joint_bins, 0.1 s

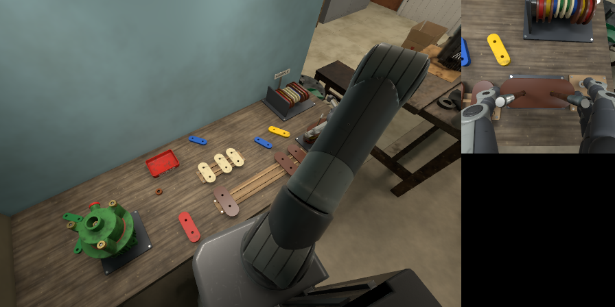R joints 60 49 -3 88 30 48 -26, 471 -530 94, 44 5 -89, 16 -99 2, 140, tips 0 -84 176, 30 94 176, 0 80 178, -30 95 176. Torso joints 794. Base. Head -23 55. Camera 6 128 852, 53 -22 -82, -39 -92 0

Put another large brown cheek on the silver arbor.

128 130 129 128 129 126 127 209 128 128 128 128 128 128 128 128 128 128 128 128 128 128 128 128 128 128
